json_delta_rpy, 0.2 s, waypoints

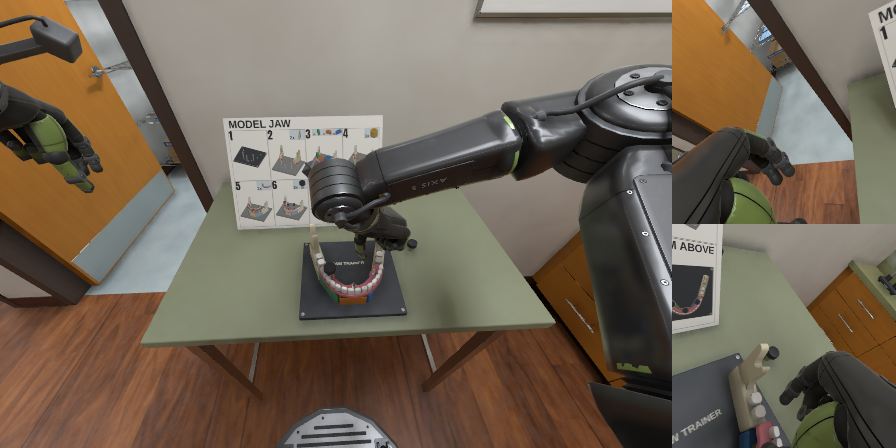R 411 -95 982, 1 0 -100, 50 -87 0, 25, tips 15 19 124, 15 75 126, 6 43 74, -10 40 66, -22 39 59. L 434 370 1156, 1 1 -100, -86 -50 -2, 40, tips 15 -19 125, 24 -74 126, 6 -74 125, -10 -40 66, -22 -39 59. Base. Head -3 44. Camera 104 -1 1354, 72 -3 -70, -5 -100 0

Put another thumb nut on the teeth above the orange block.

{"right": {"position": {"x": 20.1, "y": -63.6, "z": -3.0}, "rotation": {"roll": 0.0, "pitch": 0.1, "yaw": 11.5}, "thumb": {"thumb_x": 0.1, "thumb_y": -0.6, "thumb_z": 0.0}, "index": {"index_x": -0.1, "index_y": 0.1, "index_z": 0.0}, "middle": {"middle_x": -0.1, "middle_y": 0.0, "middle_z": 0.1}, "ring": {"ring_x": 0.0, "ring_y": -0.2, "ring_z": 0.3}, "little": {"little_x": 0.2, "little_y": 0.0, "little_z": 0.0}}, "left": {"position": {"x": 0.0, "y": -0.1, "z": 0.4}, "thumb": {"thumb_x": 0.2, "thumb_y": 0.2, "thumb_z": 0.0}, "index": {"index_x": -0.1, "index_y": -0.4, "index_z": -0.1}, "middle": {"middle_x": 0.0, "middle_y": -0.7, "middle_z": 0.7}, "ring": {"ring_x": 0.0, "ring_y": -0.5, "ring_z": -0.2}, "little": {"little_x": 0.0, "little_y": -0.1, "little_z": -0.2}}}
